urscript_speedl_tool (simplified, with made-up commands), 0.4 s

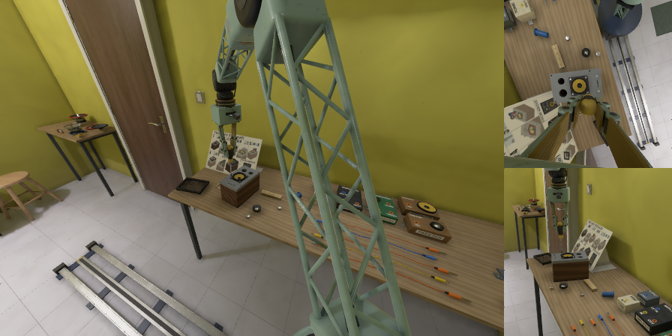R -120 407 802, 0 100 0, -79 0 -61, 30. Base. Head -24 32. Camera 722, 0 54 84, 100 0 0

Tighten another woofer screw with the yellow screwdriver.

speedl(in_tool([-0.001, -0.005, 0.000, -0.01, 0.00, -1.17]), a=5)
rq_move(223)
set_base([0.000, 0.000, 0.000])
set_head([0.00, 0.00])
